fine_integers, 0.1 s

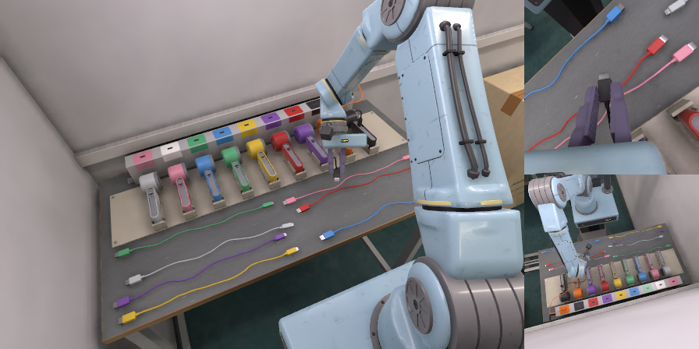R 451 -57 85, -64 29 -71, 47 88 -7, 15. Base. Camera 18 260 640, 65 -19 -73, -36 -93 -8
45117,-5665,8469,-6033,-22936,-1579,1458,0,0,0

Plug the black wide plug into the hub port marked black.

48754,-6723,10962,-5771,-24618,-10,0,-1,-7,0
